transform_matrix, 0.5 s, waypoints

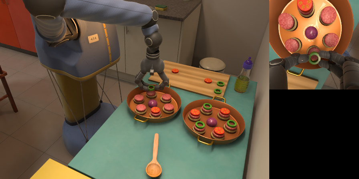R 610 -108 49, 0 0 -100, -87 -50 0, 27, tips 0 -26 158, 15 22 159, -15 24 160. Base. Camera 1136 -894 729, -51 63 -59, 78 62 0
matrix: 0.499 -0.867 0.002 0.610 -0.867 -0.499 0.003 -0.108 -0.002 -0.003 -1.000 0.049; gripper: 0.027; thumb: 0.000 -0.026 0.158; index: 0.015 0.022 0.159; middle: -0.015 0.024 0.160
base: 0.000 0.000 0.000

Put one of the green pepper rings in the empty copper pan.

matrix: 0.497 -0.868 0.002 0.609 -0.868 -0.497 0.001 -0.108 0.000 -0.003 -1.000 0.033; gripper: 0.012; thumb: 0.000 -0.024 0.157; index: 0.015 0.021 0.159; middle: -0.015 0.022 0.159
